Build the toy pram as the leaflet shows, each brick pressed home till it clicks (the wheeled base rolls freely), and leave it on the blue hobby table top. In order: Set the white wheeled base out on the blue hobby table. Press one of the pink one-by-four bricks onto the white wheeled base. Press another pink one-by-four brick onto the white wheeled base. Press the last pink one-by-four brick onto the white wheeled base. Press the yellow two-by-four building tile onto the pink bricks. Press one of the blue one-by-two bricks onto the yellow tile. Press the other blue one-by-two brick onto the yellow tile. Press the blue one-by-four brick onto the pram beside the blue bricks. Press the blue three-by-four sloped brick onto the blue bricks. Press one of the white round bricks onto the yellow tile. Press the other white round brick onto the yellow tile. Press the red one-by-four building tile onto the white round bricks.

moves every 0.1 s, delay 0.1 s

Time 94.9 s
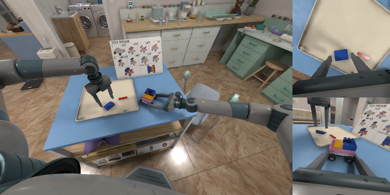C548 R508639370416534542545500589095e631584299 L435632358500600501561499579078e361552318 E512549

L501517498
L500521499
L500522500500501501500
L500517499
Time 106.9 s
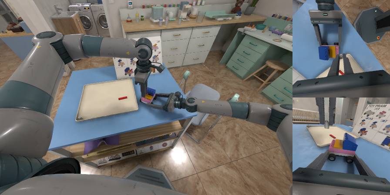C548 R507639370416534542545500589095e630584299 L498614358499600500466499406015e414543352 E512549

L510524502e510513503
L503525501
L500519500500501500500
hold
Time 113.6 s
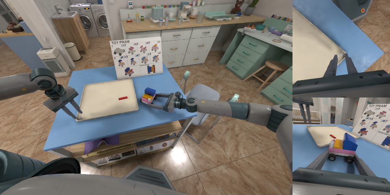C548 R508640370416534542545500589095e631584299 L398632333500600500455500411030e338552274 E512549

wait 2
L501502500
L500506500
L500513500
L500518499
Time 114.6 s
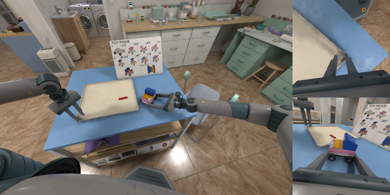C548 R508640370416534542545500589095e631584299 L398639334500600500455500411030e339553276 E512549

hold
hold
hold
L501498499
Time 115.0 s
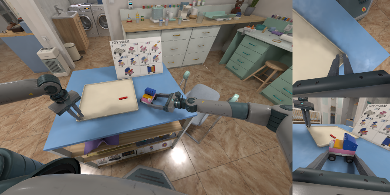C548 R508640370416534542545500589095e631584299 L398640334500600500455500411015e339553276 E512549

L501494499
L501488499
L500479499
L500472499
L502476500
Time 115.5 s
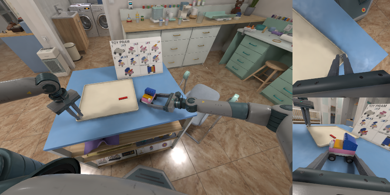C548 R508640370416534542545500589095e631584299 L398636333500600500455500411015e338553275 E512549

L506484501
L516492504
L527494508
L543492514
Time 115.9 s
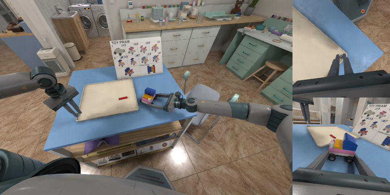C548 R508640370416534542545500589095e631584299 L400630334500600500455500411015e339552276 E512549

Re499501501 L557488518e524497562
L566482521e532494572
L571478522e538490574
L572475523e544488573
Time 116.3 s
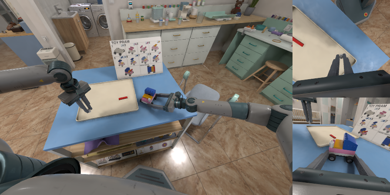C548 R508639370416534542545500589095e631584299 L417627340500600500455500411015e346551295 E512549

L573475522e551487571
L573475523e556486567
L573478523e560486562
L573483523
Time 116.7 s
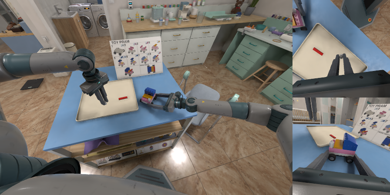C548 R508639370416534542545500589095e631584299 L442618348499600500455499411015e362547320 E512549

L573489522
L573493523501500499500
L572496523
L569498522e565497534
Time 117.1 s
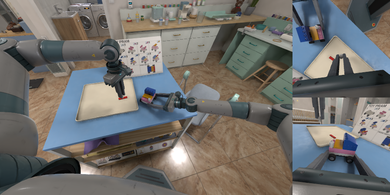C548 R508639370416534542545500589095e630583299 L466614357499600499455499411015e384543339 E512549

L564500519
L551503515
L536508511
L520517506
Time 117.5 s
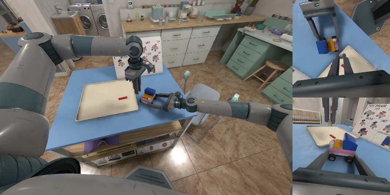C548 R507639370416534542545500589095e630584299 L489614364499600499455499411015e405543349 E512549

L509524503
L503524501
L500519500
L500510499
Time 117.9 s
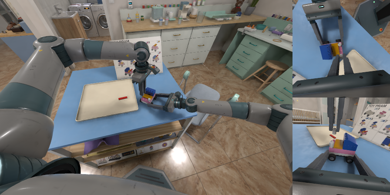C548 R507639370416534542545500589095e630584299 L494621366500600500455500411015e411547351 E512549

hold
hold
hold
hold
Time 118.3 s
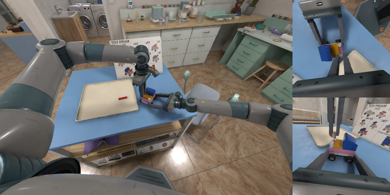C548 R507639370416534542545500589095e630584299 L494624366500600500455500411015e411548351 E512549

hold
hold
L499499499
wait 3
L499502500
L499504500
L499506499
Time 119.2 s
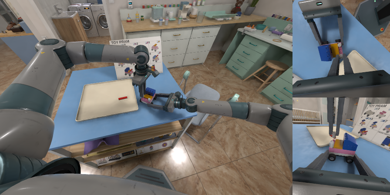C548 R507639370416534542545500589095e630584299 L494624366500600500455500411015e410549351 E512549

L500507499
L500507499
L500507499
L500505499
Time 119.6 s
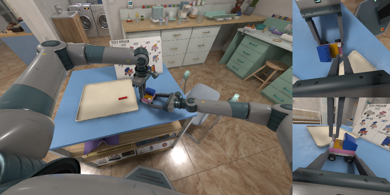C548 R507639370416534542545500589095e630584299 L494626366500600500455500411015e410550351 E512549

L500504499
L500504499
L500504499
hold
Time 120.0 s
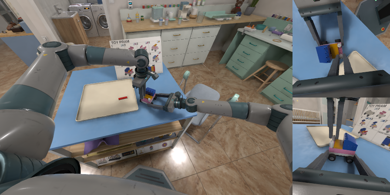C548 R507639370416534542545500589095e630584299 L494628366500600500455500411015e410551351 E512549

hold
hold
hold
L500501499
L500500499
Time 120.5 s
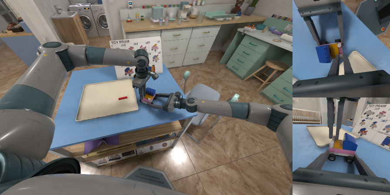C548 R507639370416534543545500589095e630584299 L494628366500600500455500411015e410551351 E512549

L500499499
L500499499500500500515
hold
hold
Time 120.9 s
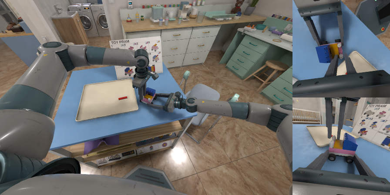C548 R507639370416534542545500589095e630584299 L494628366500600500455500411030e410551351 E512549

hold
hold
L500495499
L500488499
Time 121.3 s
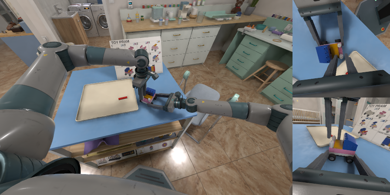C548 R507639370416534542545500589095e630584299 L494628366500600500455500411030e410551351 E512549

L500477499
L499470499
L499472500500499500500e499482499
L496480500500498500500
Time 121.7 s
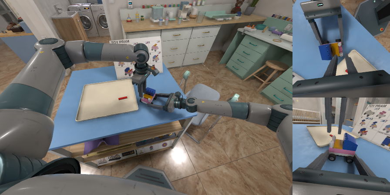C548 R507639370416534542545500589095e630584299 L493620366500600500455500411030e410548351 E512549

L488489502500493500500
L476495505500486500500
L460498509500476500500
L447499513500468500500
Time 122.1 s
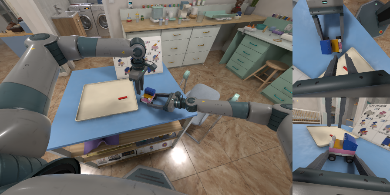C548 R507639370416534542545500589095e630583299 L488616367500600500465500406030e407544350 E512549

L437499515500463500500
L435500516500462500500
L442500514500466500500
L453502511500472501500e468500481
